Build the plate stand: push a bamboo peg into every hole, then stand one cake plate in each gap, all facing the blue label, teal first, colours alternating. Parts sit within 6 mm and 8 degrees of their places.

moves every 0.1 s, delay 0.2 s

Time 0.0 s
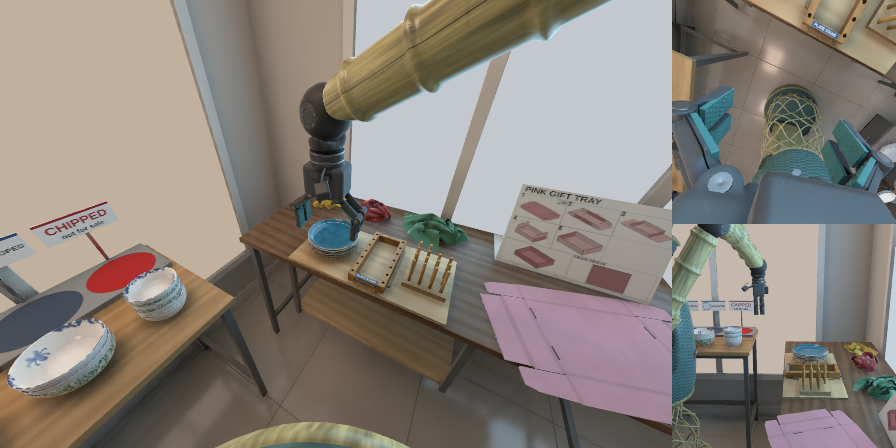C535 R496569348500600500592500462112e576464273 E522535

hold
B501500505
B504500517
B508500532
R498501502 B511500546
B514501558
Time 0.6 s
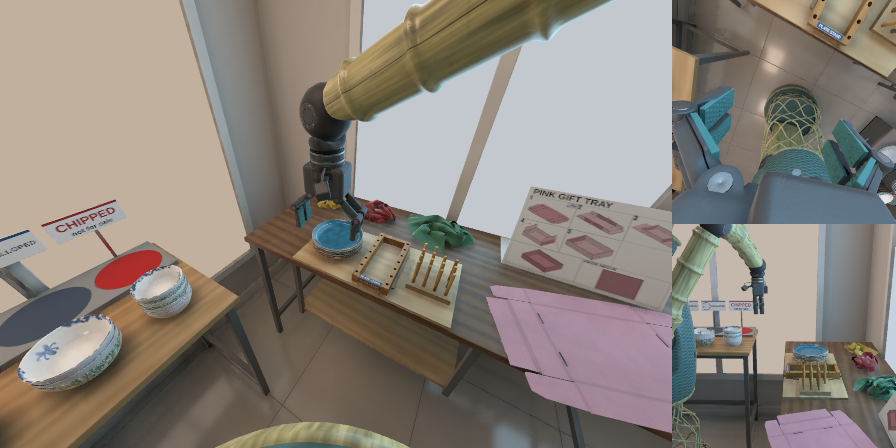C535 R496569349500600500592500462112e577464272 E522535

B516501565
B517501568
R500500500 B516501566
B515501561
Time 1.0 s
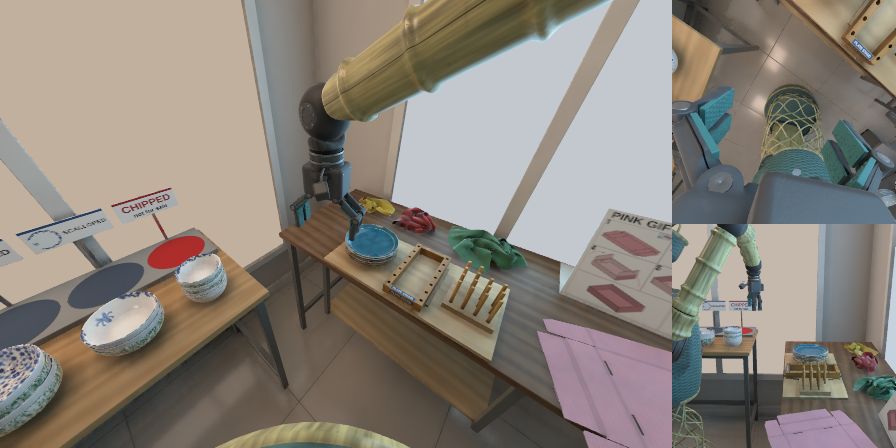C535 R495569349500600500592500462112e577464271 E522535

B513501551
B510500539
B506500524
R501499499
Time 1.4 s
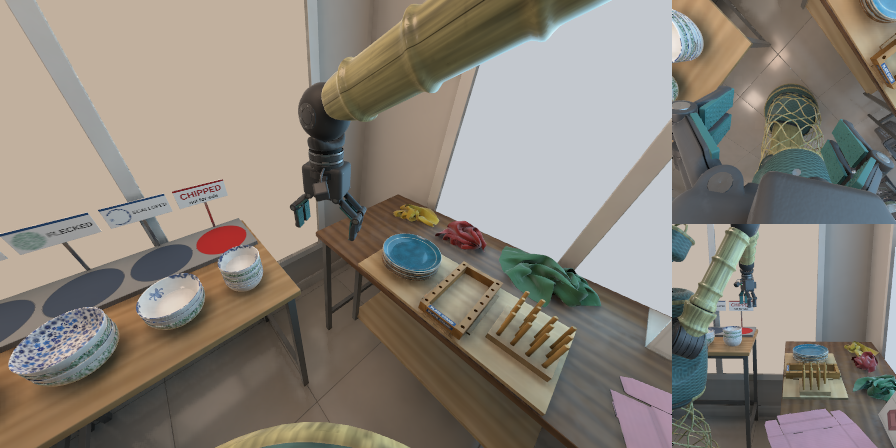C535 R495569348500600500592500462112e577464271 E522535

hold
hold
hold
hold
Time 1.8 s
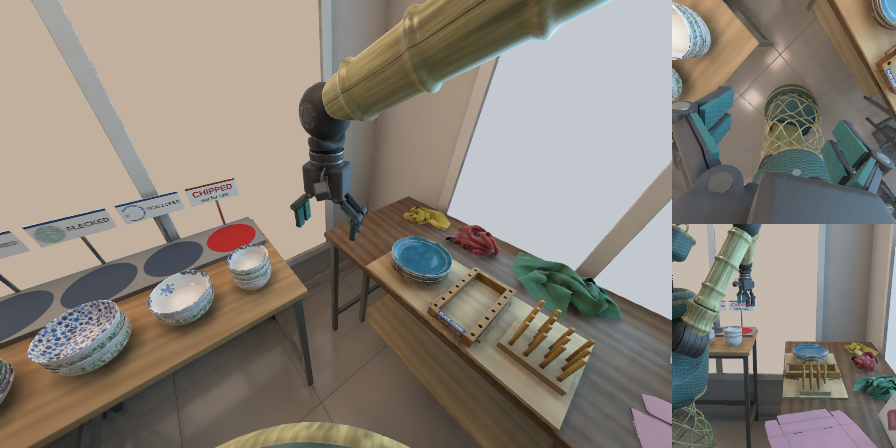C535 R496569349500600500592500462112e576464274 E522535

hold
hold
E488503
E462509
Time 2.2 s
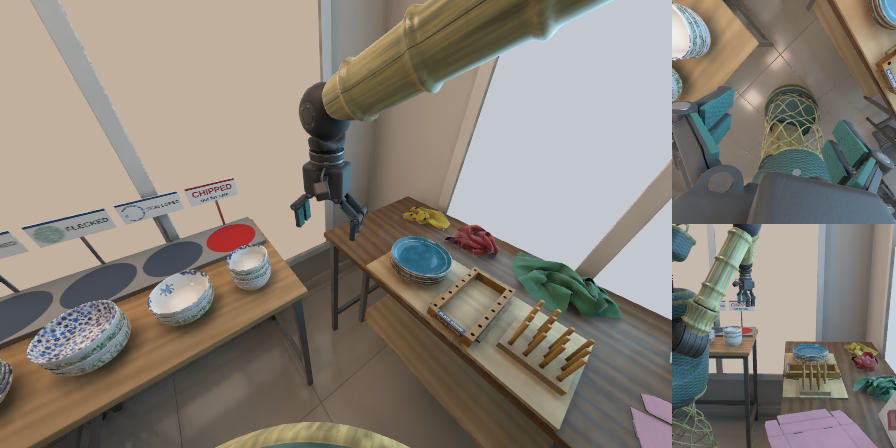C535 R496569349500600500592500462112e576464273 E522535

E429517
E404523
E396525
E408522
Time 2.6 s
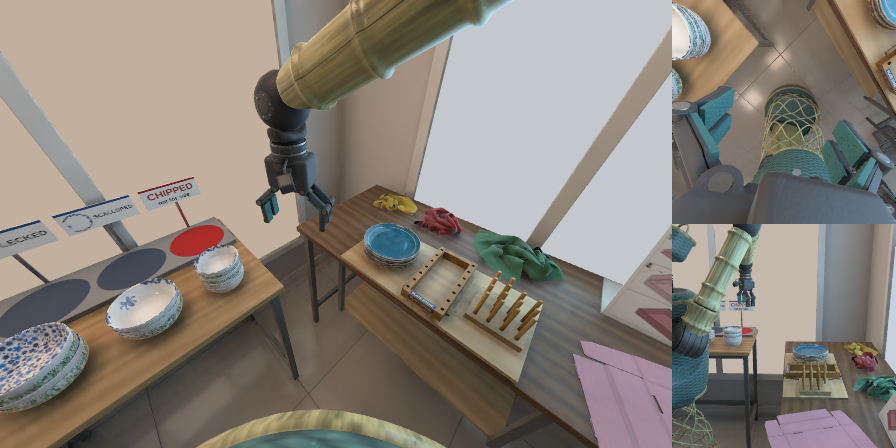C537 R473568346500600500598500480112e566463288 E511538

E439515
hold
hold
hold
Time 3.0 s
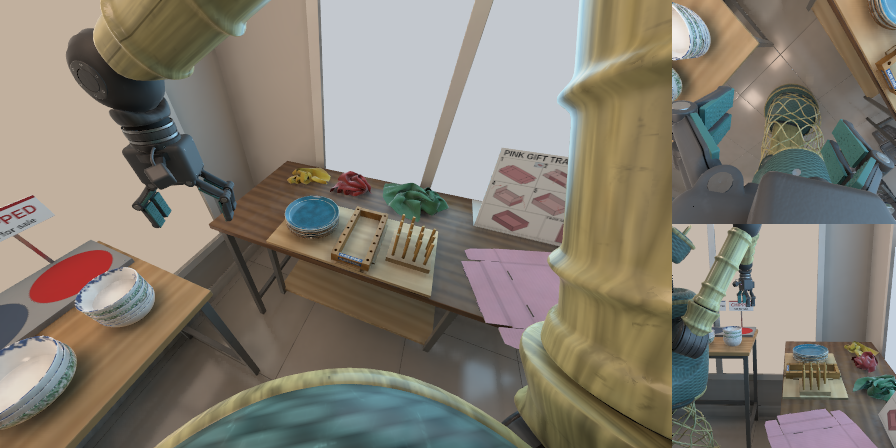C542 R432566330500600500599500516112e540461309 E490543

hold
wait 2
R520505511500502500493
R539510522500505500485e531500505
R548511527500506500500e537501507
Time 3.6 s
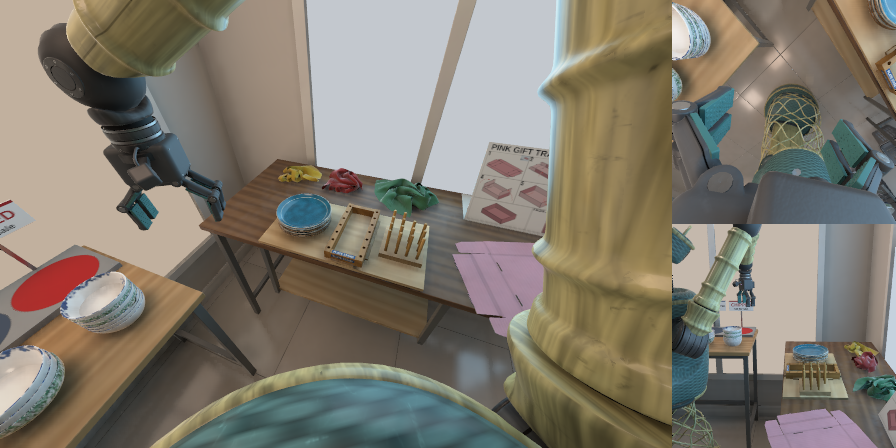C543 R429566328500600500598500518112e538461310 E489543

R548512527500506500492e537502506
R544511525500506500500e535503504
R545511525500506499492e534503503
R546511526500506499500e533504502
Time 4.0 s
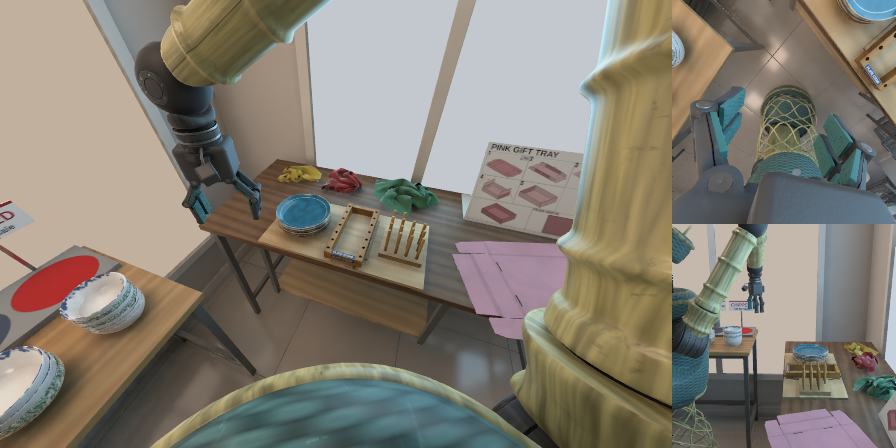C543 R448571339500600500599500510090e553462312 E489543

R545512526501506499492e532505502
R545512526501506499500
R546511526500506500492
R546511526500505499500e532507501
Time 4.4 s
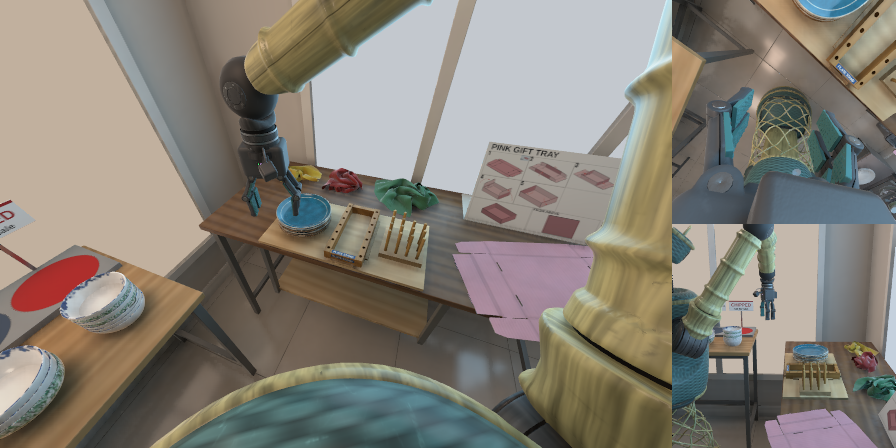C543 R468576350500600500600500501075e568464314 E489543

R546511526501505499492e531509501
R545511526501506499500e529509500
R545511526500506499493e528509499
R546511526500506499500e527509499
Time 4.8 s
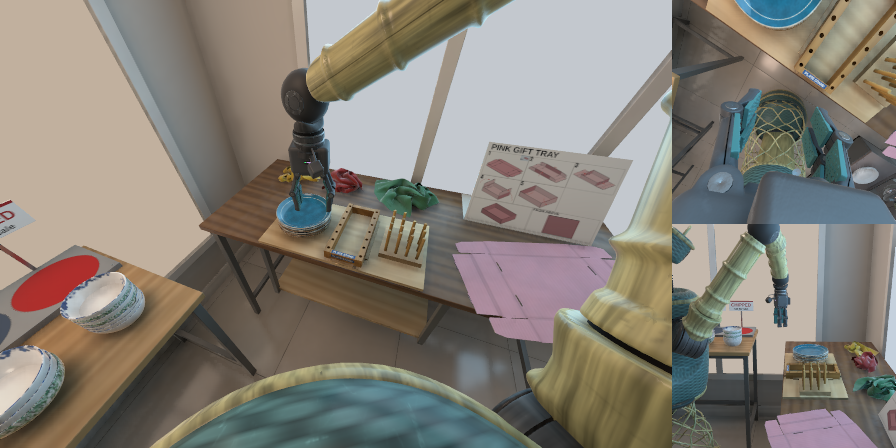C543 R489581362499600500600501493060e583468314 E489543

R546511527501506499492e527510499
R545511526501506499500e526511499
R545511526501506499492e525511499
R545511526500506499500e524511499
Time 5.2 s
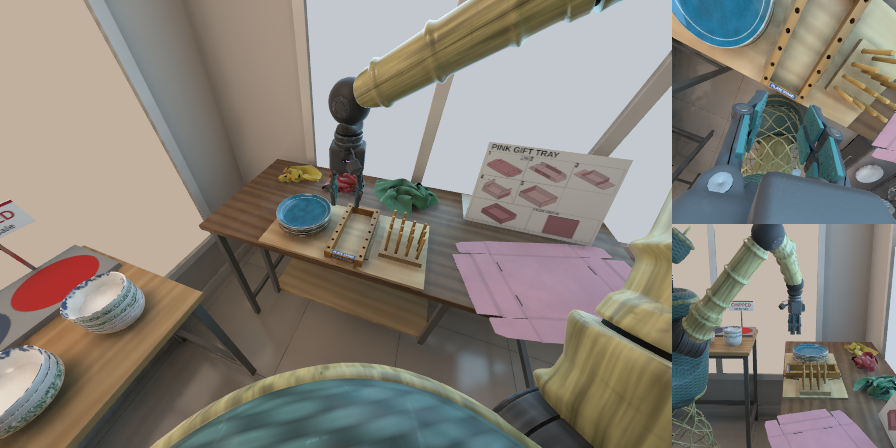C543 R509586374500600499599500483045e597472314 E489543

R545511526500505499493e523512499
R545511526501505499500e523513499
R545510525501506499492e521512500
R545510526501506499500e520513500
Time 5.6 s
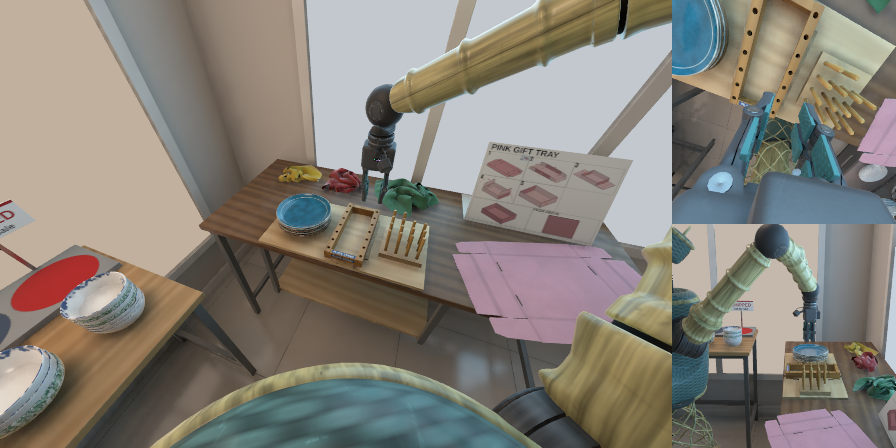C543 R530591385500600499597500475030e609479314 E489543

R542511525501505499500
R526507515500504500500
R507501505
R499498500501500499500
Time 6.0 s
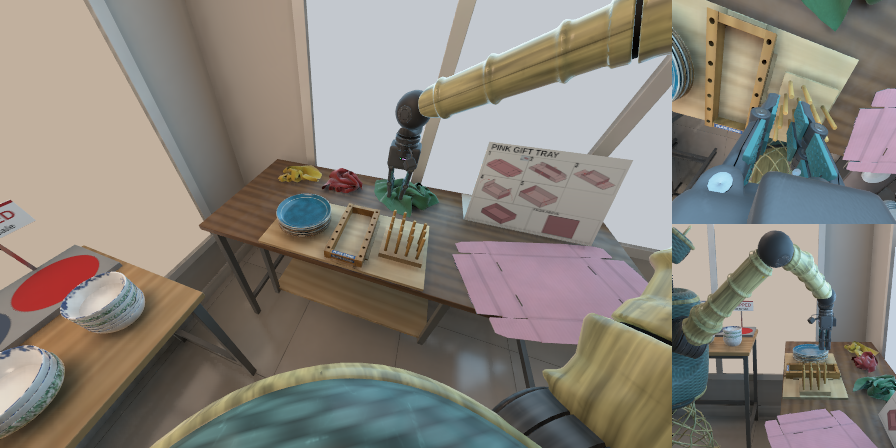C543 R549597396500600500594500467022e618485314 E489543

hold
R499502500
R500512501
R499522501
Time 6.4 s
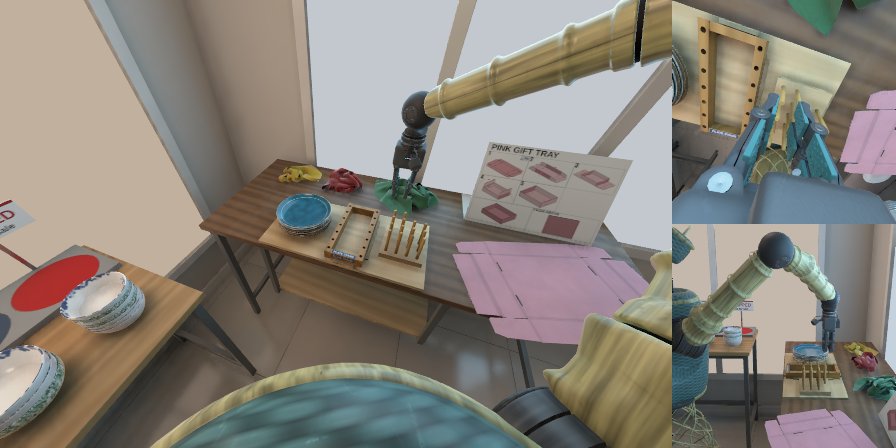C543 R551597397500600500594500465022e619485314 E489543

R499526501e497508513
R499526501e497509513
R500525501e496508512
R499523501e496508511
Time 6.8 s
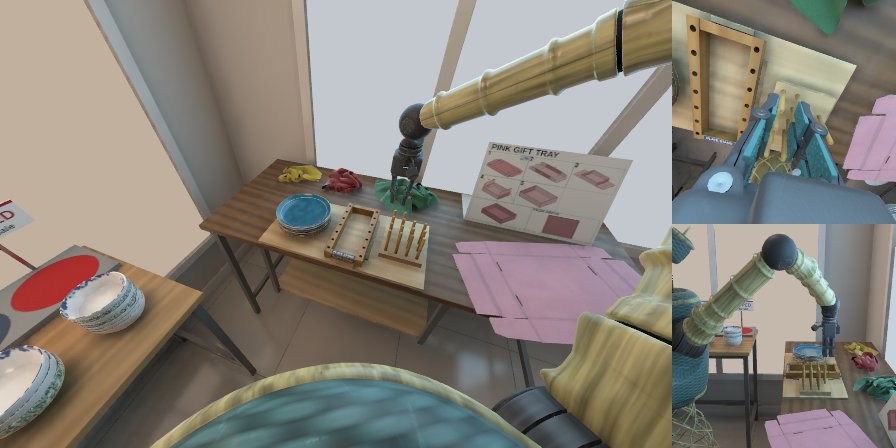C543 R551605398500600500594500465022e617487318 E489543

R499520500e497507510
R500517499e497506508
R500510499e498503505
Re499501501
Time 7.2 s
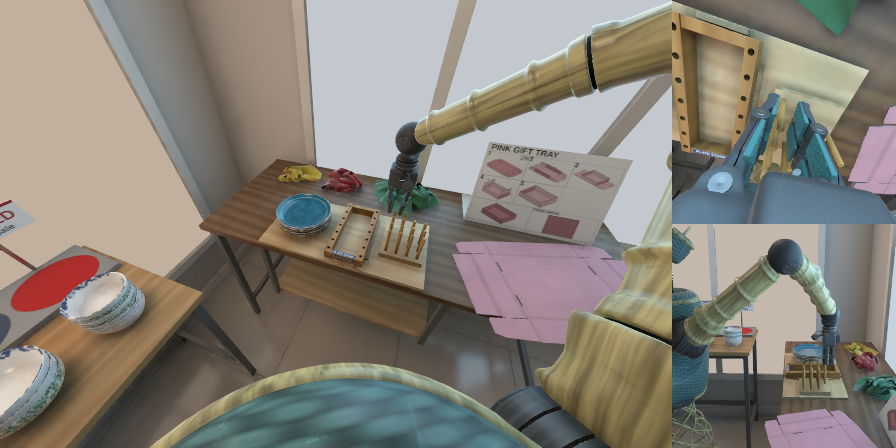C543 R551616398500600500594500465022e616491323 E489543

hold
R500500500500500500478
R500500500
hold
